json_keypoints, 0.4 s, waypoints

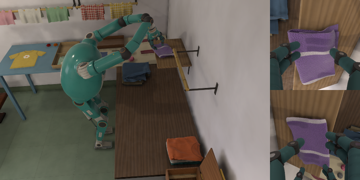R 622 -48 1224, 35 5 -93, -92 -17 -35, 42, tips 0 -30 145, 12 29 146, -12 29 147. L 621 85 1192, 39 3 -92, 91 13 39, 60, tips 0 39 145, 12 -38 146, -12 -38 146. Base. Camera 376 -1605 2170, 2 74 -67, 100 -6 -5
{"right": {"points": [579.8, -54.0, 1336.0, 650.4, -43.1, 1234.8, 593.6, -53.8, 1212.9], "thumb": [0.0, -30.0, 145.3], "index": [11.5, 28.9, 146.2], "middle": [-11.5, 29.1, 146.6]}, "left": {"points": [575.0, 81.9, 1302.3, 657.5, 90.2, 1207.0, 584.8, 80.2, 1176.3], "thumb": [0.0, 38.9, 145.1], "index": [11.5, -37.8, 146.5], "middle": [-11.5, -37.8, 146.4]}, "base": [0.0, 0.0, 0.000]}

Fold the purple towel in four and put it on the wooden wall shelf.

{"right": {"points": [606.4, -52.2, 1317.0, 661.2, -38.9, 1206.6, 602.6, -55.0, 1193.1], "thumb": [0.0, -29.5, 145.5], "index": [11.5, 28.8, 146.5], "middle": [-11.5, 29.2, 146.7]}, "left": {"points": [573.9, 77.6, 1298.5, 634.8, 92.8, 1188.7, 558.9, 73.2, 1173.0], "thumb": [0.0, 38.8, 145.0], "index": [11.5, -38.3, 146.3], "middle": [-11.5, -37.7, 146.2]}}
